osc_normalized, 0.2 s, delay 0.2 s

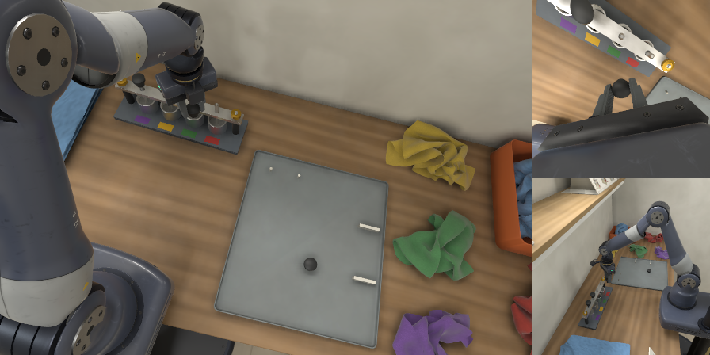R 515 -11 183, 0 0 -100, 73 -68 0, 30. Base. Camera 140 -228 812, 39 1 -92, 28 -95 11

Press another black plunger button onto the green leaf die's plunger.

[0.096, 0.058, -0.001, 0.000, 0.000, 0.000, 0.63, 0.000, 0.000, 0.000]
